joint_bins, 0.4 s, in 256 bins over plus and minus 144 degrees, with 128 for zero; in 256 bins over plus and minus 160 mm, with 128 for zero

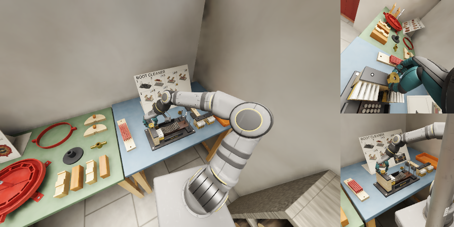R joints -116 -33 -94 115 -2 43 -61, 417 153 142, 0 0 -100, 23 97 0, 23, tips 10 20 104, 20 56 105, 4 55 106. Torso joints 506. Base. Camera 18 139 657, 66 -16 -74, -23 -97 0

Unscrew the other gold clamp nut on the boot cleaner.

109 115 124 108 118 158 103 24 128 128 128 128 128 128 128 128 128 128 128 128 128
